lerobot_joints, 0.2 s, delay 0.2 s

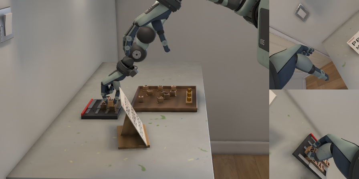R joints 120 5 6 92 13 10 5, 607 -235 62, 2 -1 -100, 98 -21 2, 7, tips 13 25 104, 13 52 105, 5 38 53, -8 36 47. L joints 157 33 38 109 51 -13 -21, 520 213 329, 0 0 -100, -100 0 0, 81, tips 13 10 103, 18 -89 104, 3 -89 105, -11 -90 102. Torso joints 726. Base. Camera 642 1304 540, -8 -96 -28, -100 9 -4
{"right_j1.pos": 120.2, "right_j2.pos": 5.5, "right_j3.pos": 6.0, "right_j4.pos": 92.0, "right_j5.pos": 13.2, "right_j6.pos": 10.0, "right_j7.pos": 5.5, "right_grip.pos": 9, "right_thumb_x.pos": 12.7, "right_thumb_y.pos": 25.0, "right_thumb_z.pos": 104.1, "right_index_x.pos": 12.8, "right_index_y.pos": 52.4, "right_index_z.pos": 105.2, "right_middle_x.pos": 5.3, "right_middle_y.pos": 37.6, "right_middle_z.pos": 53.1, "right_ring_x.pos": -8.2, "right_ring_y.pos": 35.7, "right_ring_z.pos": 46.5, "left_j1.pos": 156.9, "left_j2.pos": 32.9, "left_j3.pos": 38.5, "left_j4.pos": 108.6, "left_j5.pos": 50.5, "left_j6.pos": -13.4, "left_j7.pos": -20.9, "left_grip.pos": 100, "left_thumb_x.pos": 12.6, "left_thumb_y.pos": 10.3, "left_thumb_z.pos": 103.3, "left_index_x.pos": 17.7, "left_index_y.pos": -89.0, "left_index_z.pos": 104.3, "left_middle_x.pos": 3.4, "left_middle_y.pos": -89.5, "left_middle_z.pos": 105.3, "left_ring_x.pos": -10.6, "left_ring_y.pos": -90.1, "left_ring_z.pos": 102.1, "t1.pos": 725.5, "forward.pos": 0.0, "left.pos": 0.0, "turn_left.pos": 0.0}

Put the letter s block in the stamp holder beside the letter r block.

{"right_j1.pos": 118.3, "right_j2.pos": 5.4, "right_j3.pos": 5.5, "right_j4.pos": 94.5, "right_j5.pos": 12.7, "right_j6.pos": 19.5, "right_j7.pos": 6.2, "right_grip.pos": 0, "right_thumb_x.pos": 13.6, "right_thumb_y.pos": 38.3, "right_thumb_z.pos": 100.1, "right_index_x.pos": 14.9, "right_index_y.pos": 39.1, "right_index_z.pos": 100.9, "right_middle_x.pos": 5.3, "right_middle_y.pos": 37.7, "right_middle_z.pos": 53.1, "right_ring_x.pos": -8.2, "right_ring_y.pos": 35.7, "right_ring_z.pos": 46.4, "left_j1.pos": 156.9, "left_j2.pos": 32.8, "left_j3.pos": 38.5, "left_j4.pos": 108.6, "left_j5.pos": 50.5, "left_j6.pos": -13.4, "left_j7.pos": -20.9, "left_grip.pos": 100, "left_thumb_x.pos": 12.6, "left_thumb_y.pos": 10.3, "left_thumb_z.pos": 103.3, "left_index_x.pos": 17.8, "left_index_y.pos": -89.0, "left_index_z.pos": 104.3, "left_middle_x.pos": 3.4, "left_middle_y.pos": -89.5, "left_middle_z.pos": 105.3, "left_ring_x.pos": -10.6, "left_ring_y.pos": -90.1, "left_ring_z.pos": 102.1, "t1.pos": 725.5, "forward.pos": 0.0, "left.pos": 0.1, "turn_left.pos": 0.0}
